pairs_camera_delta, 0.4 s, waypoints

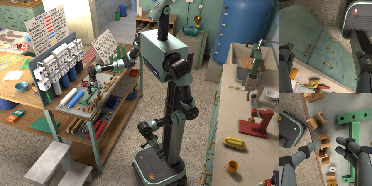R -391 16 1909, -2 83 56, -90 -25 35, 44, tips 0 -32 146, 12 30 146, -12 29 146. L 125 385 1470, 41 71 57, -37 -44 82, 126, tips 0 75 145, 12 -74 147, -12 -74 147. Base. Camera 1293, -1 -78 -62

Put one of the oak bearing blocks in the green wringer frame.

R: position x=+2 y=+34 z=+23 rotation rx=+0.5 ry=-1.9 rz=-1.4 grip=+1 thumb thumb_x=+0 thumb_y=+0 thumb_z=+0 index index_x=+0 index_y=+0 index_z=+0 middle middle_x=+0 middle_y=+0 middle_z=+0 | L: position x=+0 y=+0 z=+0 | base forward=+0 left=+0 turn_left=+0.0
